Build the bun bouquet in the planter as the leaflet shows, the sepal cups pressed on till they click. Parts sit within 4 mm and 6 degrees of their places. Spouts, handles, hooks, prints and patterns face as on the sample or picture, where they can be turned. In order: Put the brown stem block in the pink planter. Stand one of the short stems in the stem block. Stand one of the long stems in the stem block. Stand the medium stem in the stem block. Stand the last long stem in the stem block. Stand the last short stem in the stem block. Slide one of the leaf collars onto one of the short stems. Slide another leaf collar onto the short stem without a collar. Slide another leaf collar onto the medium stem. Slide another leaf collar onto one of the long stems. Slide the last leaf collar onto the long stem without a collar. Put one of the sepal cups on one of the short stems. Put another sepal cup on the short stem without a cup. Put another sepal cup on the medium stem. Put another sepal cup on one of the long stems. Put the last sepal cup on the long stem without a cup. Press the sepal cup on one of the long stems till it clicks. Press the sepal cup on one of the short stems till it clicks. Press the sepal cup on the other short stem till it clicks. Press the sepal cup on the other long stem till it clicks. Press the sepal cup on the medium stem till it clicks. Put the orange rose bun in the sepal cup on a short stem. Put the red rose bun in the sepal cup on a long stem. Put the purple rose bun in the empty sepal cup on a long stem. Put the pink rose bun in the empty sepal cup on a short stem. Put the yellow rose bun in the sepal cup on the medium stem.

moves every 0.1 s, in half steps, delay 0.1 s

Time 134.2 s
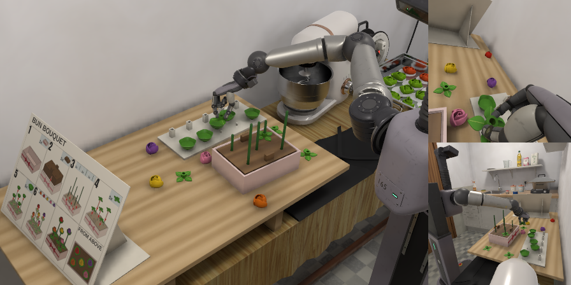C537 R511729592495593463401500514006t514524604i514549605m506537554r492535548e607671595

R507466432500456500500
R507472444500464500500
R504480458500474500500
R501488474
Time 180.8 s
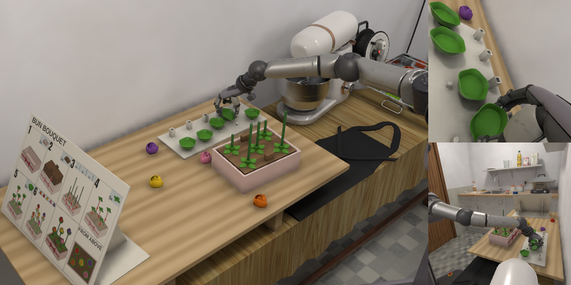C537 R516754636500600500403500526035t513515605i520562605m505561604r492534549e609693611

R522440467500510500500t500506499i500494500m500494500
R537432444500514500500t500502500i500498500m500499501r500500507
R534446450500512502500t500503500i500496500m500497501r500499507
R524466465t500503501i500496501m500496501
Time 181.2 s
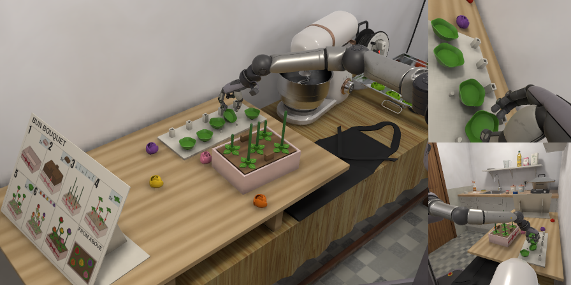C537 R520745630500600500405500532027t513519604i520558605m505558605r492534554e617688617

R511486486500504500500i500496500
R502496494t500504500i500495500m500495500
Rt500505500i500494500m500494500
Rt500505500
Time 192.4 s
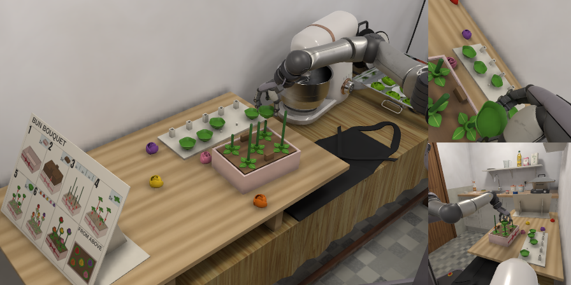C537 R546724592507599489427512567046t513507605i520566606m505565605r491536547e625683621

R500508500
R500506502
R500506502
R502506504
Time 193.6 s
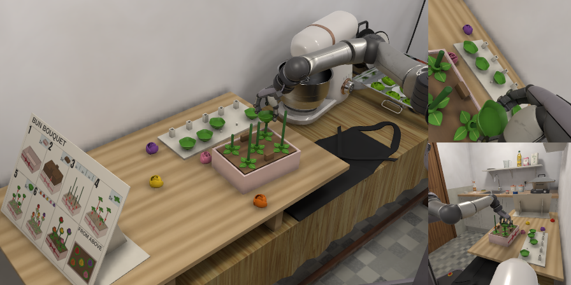C537 R546728593507599489427512567042t512510604i520565605m505563606r491536547e626683621

hold
R500490498t500506500i500496500m500497499
R500482498r500499501
R500470498i500496499
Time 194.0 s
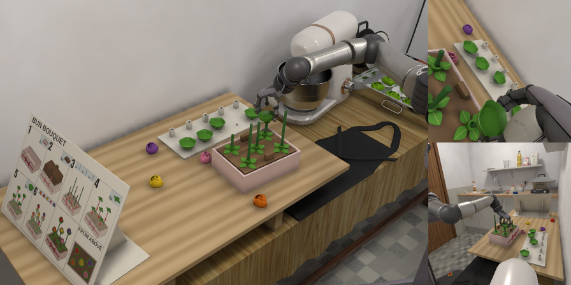C537 R546728593507599489427512567042t512509604i520565606m505563606r491536547e626683621

R502464498t501506500r500499502
R502462498
R502466498t501507500
R500478498t501509500i499495500m500496499
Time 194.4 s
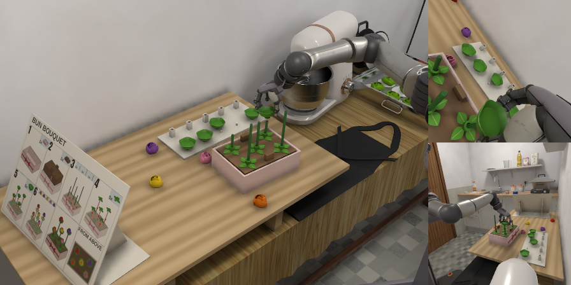C537 R546723593507599489427512567042t513509605i520564605m505563606r491535549e625682621

Rr500501499
Rt501509499r500501498
hold
Rt500509499
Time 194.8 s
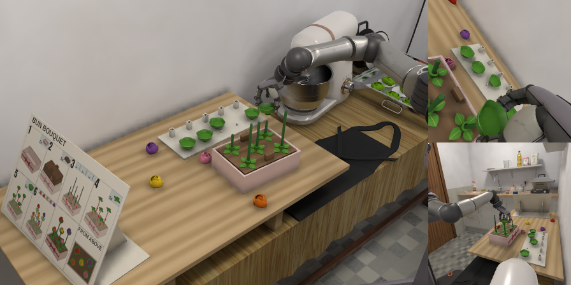C537 R546721593507599489427512567042t513510605i520565606m505563606r491536548e625682621

Rt500507500
R502500498502500502500t500505500i500496499m500497499r500500501
R502502496504498504500t500506500
R504508494508496508500r500499501
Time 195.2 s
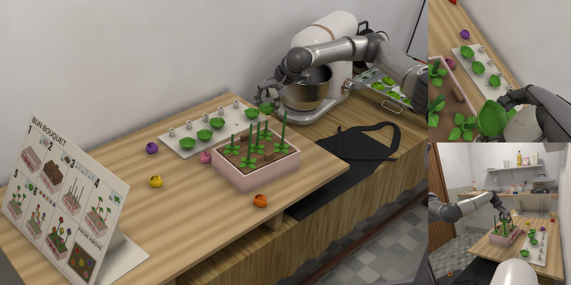C537 R546721593506599489427512567042t513509605i520564605m505563606r491536548e625682621

R506514490513492515500t500508499
R507518488515492517500t500509499i499495499m500496499
R506516490513492515500r500500499
R504512492510496510500r500501499
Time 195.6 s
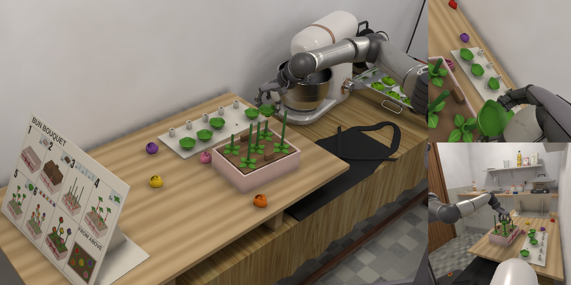C537 R546723592499600496424502565042t513510604i520564605m505563606r491535548e627683622

R504510496
R502510498
R500508500
R500506500
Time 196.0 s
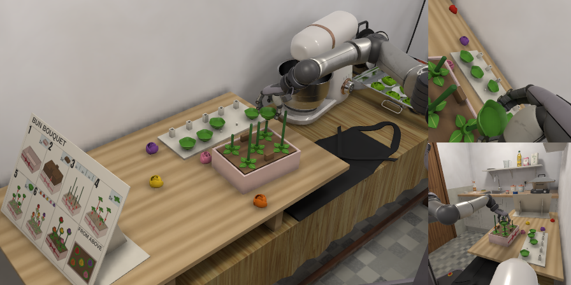C537 R547725592496600499423497564042t513510604i520564605m505563605r491536547e628683622

R500506502
R500506502
R500506502
R500508502
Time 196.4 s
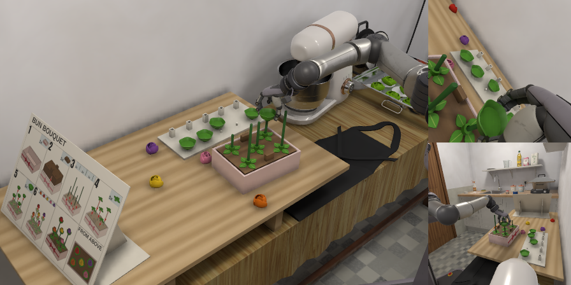C537 R546726592496600499423497564042t513510604i520564605m505563605r491536547e628683622

R500510500
R500510500
R500508500
R500506500
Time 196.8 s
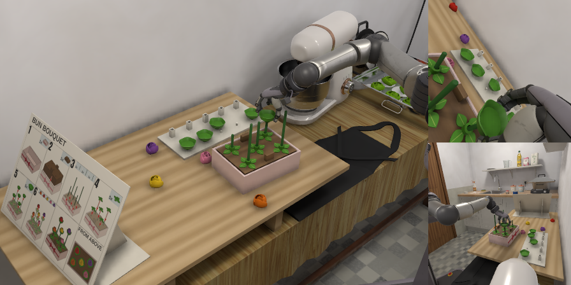C537 R546728593496600499423498564042t513510604i520564605m505563605r491536547e628684622

hold
hold
hold
Rt501506500i500496500m500497499
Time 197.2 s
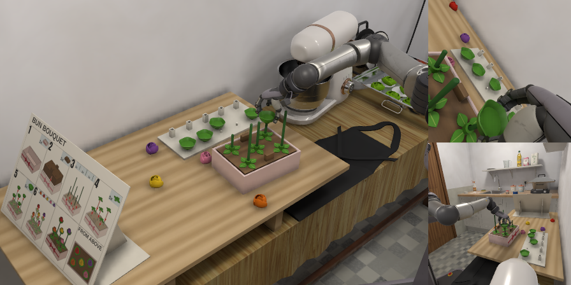C537 R546729593496600499423497564042t513510604i520564605m505563605r491536547e628684622

R500496498t500502500i500499500m500499500
R500494498t500499500i500501500m500501500
R500488498t500498500i500502500m500502500
R500478498500498500500t500497500i500503500m500503500
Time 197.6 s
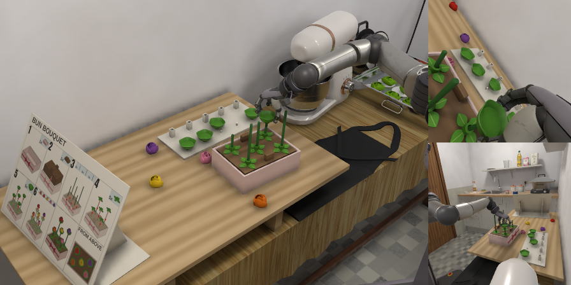C537 R546728593496600499423497564045t513508604i520566605m506564606r491536547e628684622

R498464500502496500500t500496500i500504500m500504500
R492450506502490500500t500489500i500512500m500514500r500499503
R479444515502484500500t500489500i500513500m500515500r500499504
R454458534500476498500t500493500r500499504
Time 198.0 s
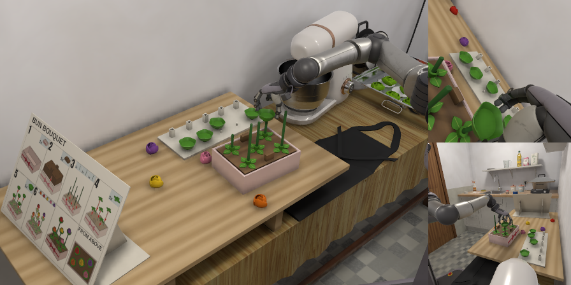C537 R545722594496600500420497561066t513499604i520577605m506577606r491535550e629683622

R432482551500470498500t500498500r500499504
R415512564502466498500r501499504
R405538572502462498500t500501500
R404558574502462498500e457514484
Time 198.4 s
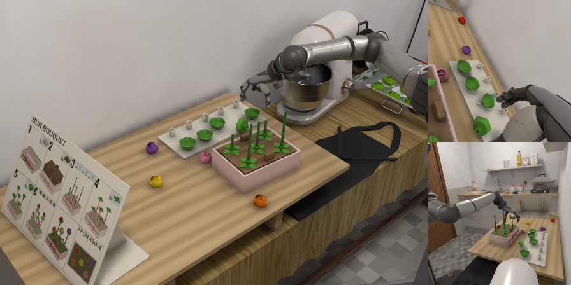C537 R533722603498600499411499546072t513497604i520581605m506581606r492534554e625683621

R404570574502460500500i500501500r500500501e447518473
R407578572502460500500e437524467
R411582568502460500500e428526457
R417586562502462500500e418530446
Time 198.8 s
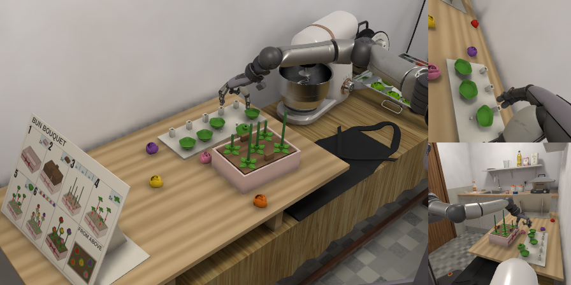C537 R518733614500600499403500525072t513497604i520582605m506581606r492534555e616686616

R425584557502464500500e413540430
R442574545504470500500
R461562530502478500500
R481544515502486500500
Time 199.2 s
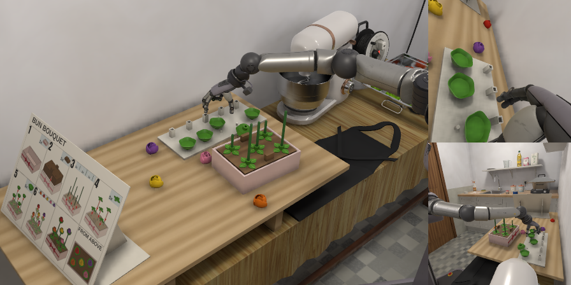C537 R507745622500600500400500507072t513497604i520582605m506581606r492534555e602691606

hold
hold
hold
hold
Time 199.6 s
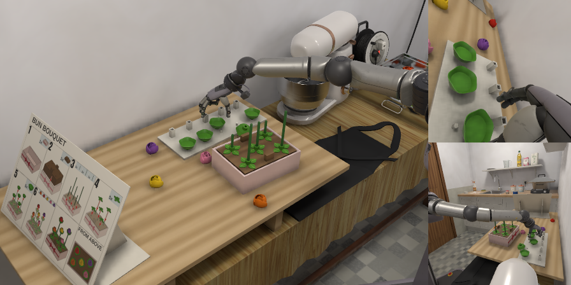C537 R506748623500600500400500504072t513497604i520582605m506581606r492534555e600693602

hold
R504500498
R506500498500502502500
R506500498
hold
R504498498
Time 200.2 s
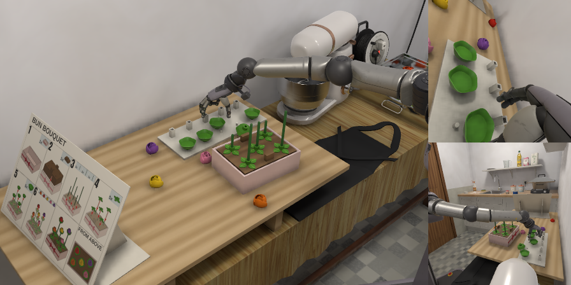C537 R507749623500600500400499505072t513497604i520582605m506581606r492534555e601693604

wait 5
R502496498
hold
hold
hold
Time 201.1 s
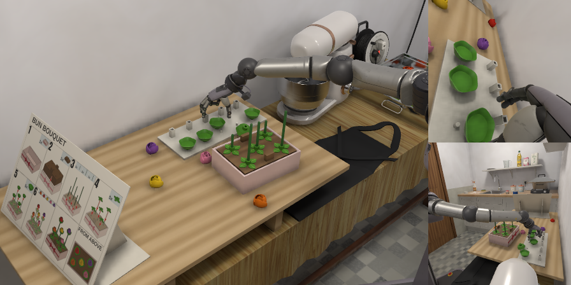C537 R507749623499600500400499505072t513497604i520582605m506581606r492534555e601693604

R502506498500498500500t500505500i500495500m500497500
R502516498t500506500m500496500
R502528496498498498500i500495500m500496500
R502532498t500505500i500495500m500495500
R502532498t500505500i500494500m500495500
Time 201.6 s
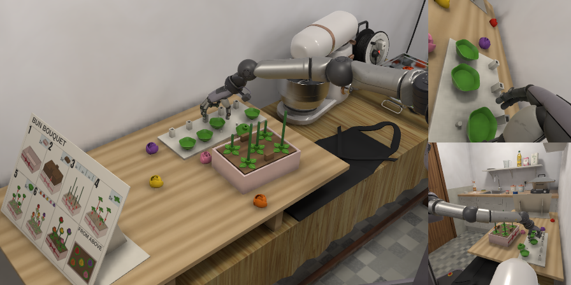C537 R507751623500600500400500504062t513503604i520576605m506577606r492534555e600695602

R502526498t500505500i500495500m500495500
R502516498t500505500i500495500m500495500
Rt500499500i500495500m500495500
Ri500495500m500495500
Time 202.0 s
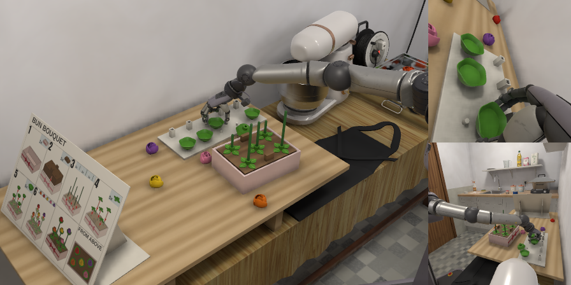C537 R507756623500600499400500504050t513508604i520570605m505571606r492534555e599697600

Ri499500500m500495500
Rm500494500
Ri500502500m500494500
Rt500505500i500497500m500499499
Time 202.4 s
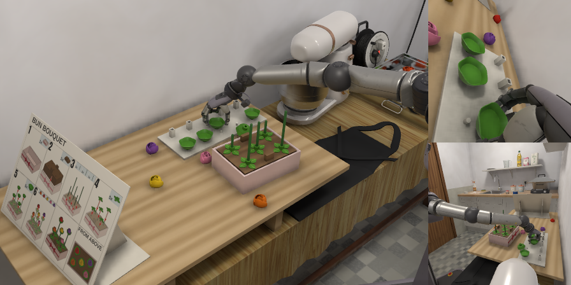C537 R507756623500600499400500504050t513505604i520569605m505565606r492534555e599697600

Rt500511500i500494500m500498499r500500498
Rt500512500
Ri500495500m500495499r500500497
Rm500494499
Rr500500498
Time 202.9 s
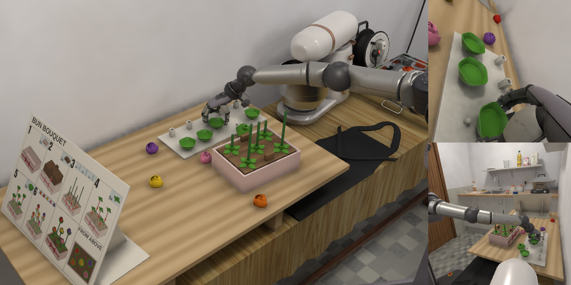C537 R507756623500600499400500504046t513508605i520566606m506566605r492534553e599697600

Rr500500498
hold
R502490498r500500498
R504480498
R504464492r500500498
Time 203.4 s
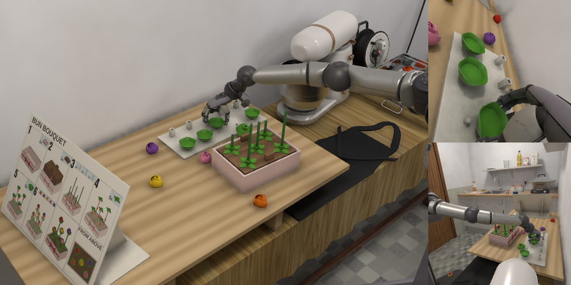C537 R507756623500600499400500504046t513508605i520566606m506566606r492534550e599696601

R507452482
R510440460500502500500
R517430433500506500500r500501499
R522424409500508502500e548464548
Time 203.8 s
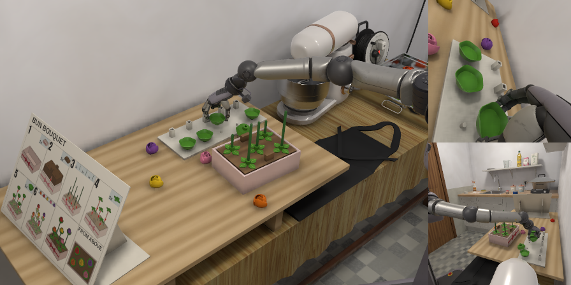C537 R508748620500600500400500505046t513508605i520566606m506566606r492534548e604691607

R527422393500508502500
R529424387500508500500
R528424383500508500500r500501499
R528426381500508500500
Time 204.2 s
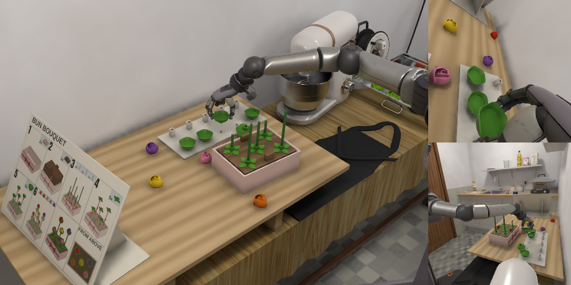C537 R511737604500600500400500509046t513508605i520566606m506566606r492535548e609686612

R528428381500508500500
R530430381500508500500e488484493
R527432385500508500500e483490487
R525442399500508500500e483490485
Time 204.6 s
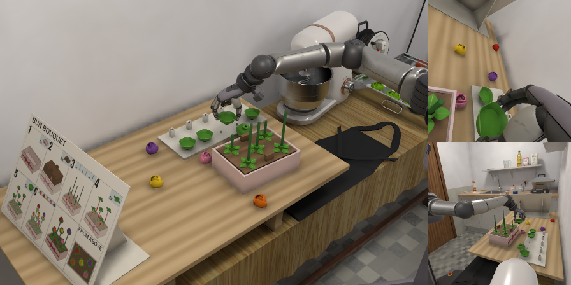C537 R516725585500600500401500513046t513508605i520566606m506566606r492536547e608683611

R520456421
R512470449
R507482470
hold
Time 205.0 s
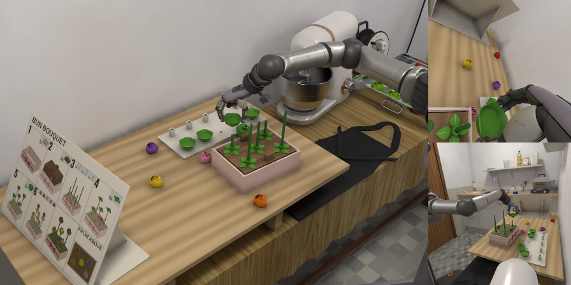C537 R518719573500600500401500516046t513508605i520566606m506566606r492536547e606681609

R502496494
hold
hold
hold
R504510496498502500500
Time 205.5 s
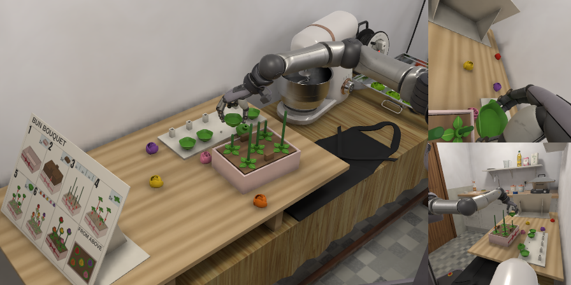C537 R519718572500600500401500516046t513508605i520566606m506566606r492536547e606681609

R504520494498504500500
R506530494498506498500
R506530492
R506526494
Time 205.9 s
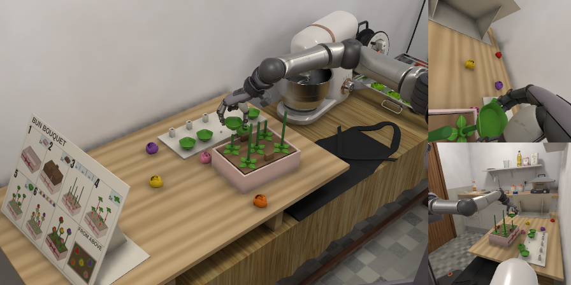C537 R519722572501600499402501519046t513508605i520566606m506566606r492536547e606682609

R504520496
R502512498
R500508500
R498504502
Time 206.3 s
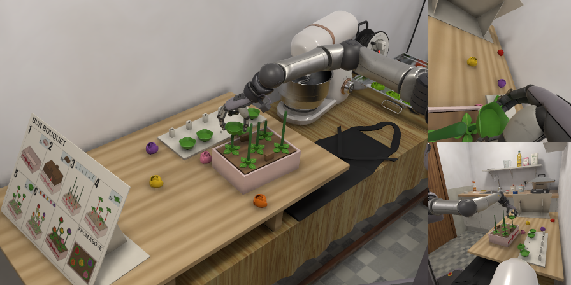C537 R519725571501600499402501519046t513508605i520566606m506566606r492536547e606683609

R498504502
R498504502
R498506502t501509499i499495499
R500506500
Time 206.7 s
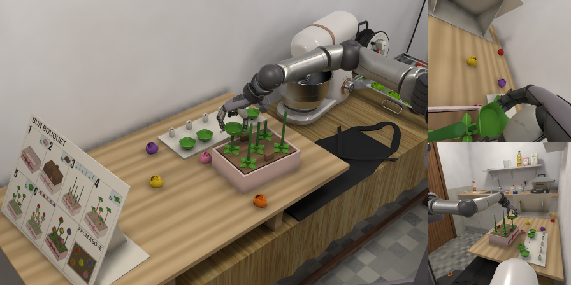C537 R519726572501600499402501519046t513508605i520566606m506566605r492536547e605683609

R502508500
R502508500
R502508502
R502506504
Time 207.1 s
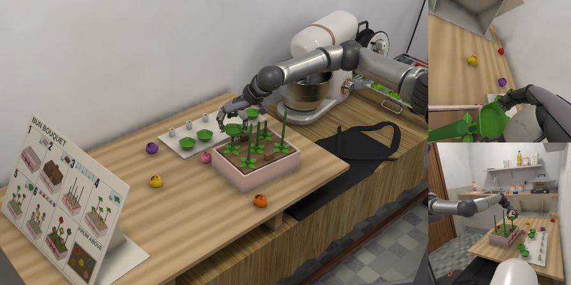C537 R519727572501600499402501519045t513508604i520566605m506566605r492536547e606683609

R502504504
hold
hold
hold
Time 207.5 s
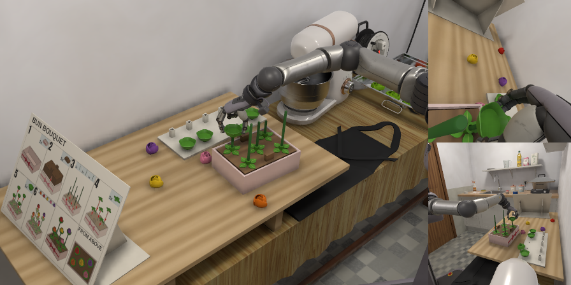C537 R519728573501600499402501519045t513508604i520566605m506566605r492536547e606684609

Rt500507500i500497500m500496499
R502496500t500502500i500499500m500499500
R502494500t500499500i500501500m500501500
R502490498t500498500i500502500m500502500
R502480498t500497500i500503500m500503500
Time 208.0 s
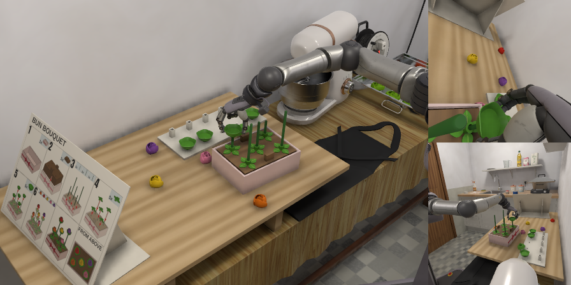C537 R519728573501600499402501519048t513507604i520567605m506567606r492536547e606684609

R502472502t500496500i500504500m500504500
R507474518500502500500t500489500i500513500m500513500r500499504
R512484541t500491500i500512500m500513500r500498505
R523502571t500495500r500498506
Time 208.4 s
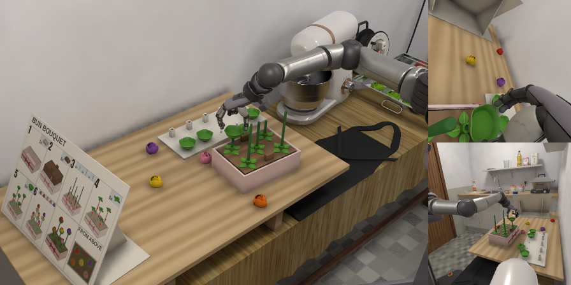C537 R519725575501600499402501520065t513499604i520576606m506576606r492535549e607682611

R529520597500502500500m500503499r500499504
R535532616502504502500r500500503
R538540622t500501500r500500502
R538544624502504500500
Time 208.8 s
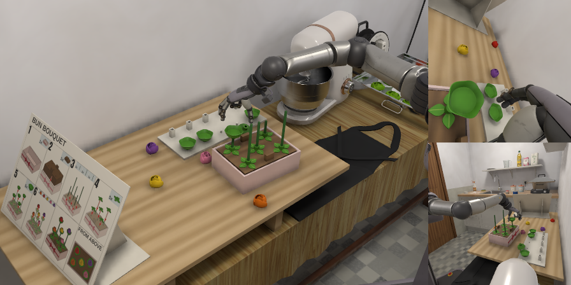C537 R523728590501600499402501521073t513496604i520581605m506581605r492534554e617683617

R538548624
R536548624500504500500
R536550624
R536550624502504502500
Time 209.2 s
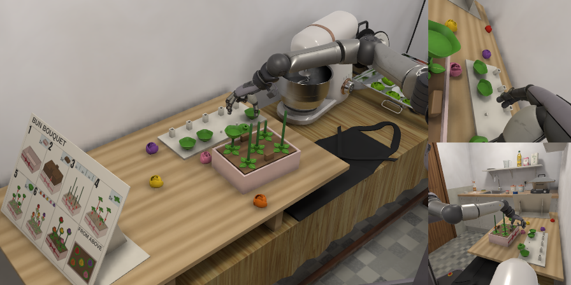C537 R529735610501600499403501523072t513497604i520581605m506581605r492534555e626684621

R536550622502504502500
R536550618
R535548612502504500500
R528538591
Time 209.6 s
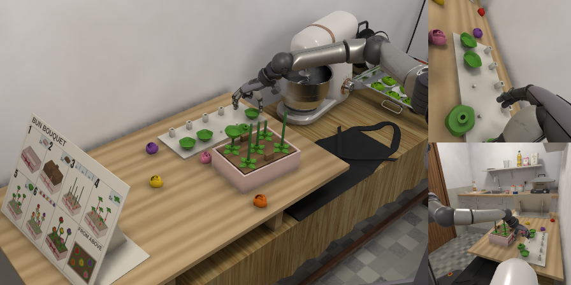C537 R535744629500600499403500524072t513497604i520581605m506581605r492534555e631685623

R521528567
R512516539
hold
hold
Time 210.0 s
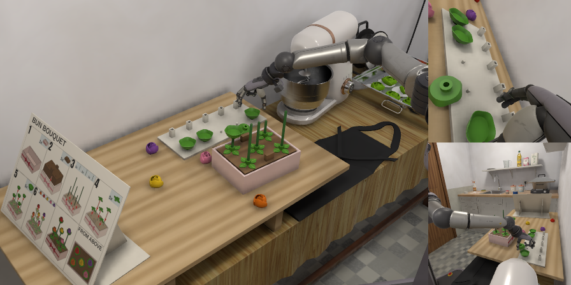C537 R538749640500600500403500525072t513497604i520581605m506581605r492534555e632686623

hold
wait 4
R498498496
hold
hold
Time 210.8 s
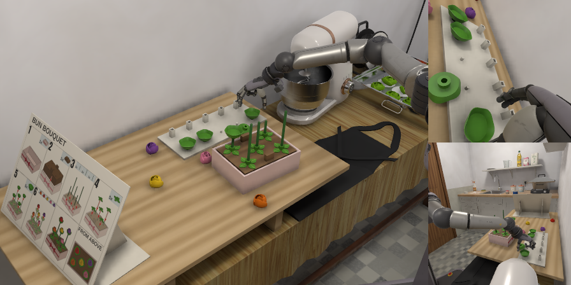C537 R538749640500600500403500525072t513497604i520581605m506581605r492534555e632686623

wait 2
R502508498t500506500i500495500m500495500
R502516498
R502528498i500495500m500495500
R500532498t499505500i500495500m500495500
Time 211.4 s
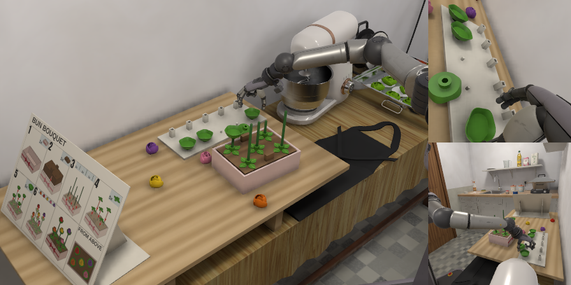C537 R538750640500600500403500525062t513502604i520577605m506577605r492534555e631686623

R502532498t499505500i500495500m500495500
R500526498t500505500i500495500m500495500
Rt500501500i500495500m500495500
R500508498t500501500i500495500m500495500
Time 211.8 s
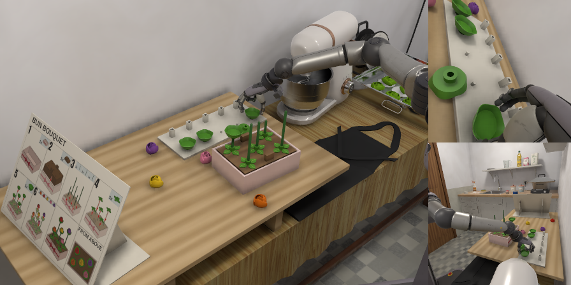C537 R538755640500600500403500526054t512504604i520571605m506571605r492534555e630686623

Rt500501500i500495500m500495500
Ri500501500m500495500
Rm500495500
Rt500502500i500499500m499500500
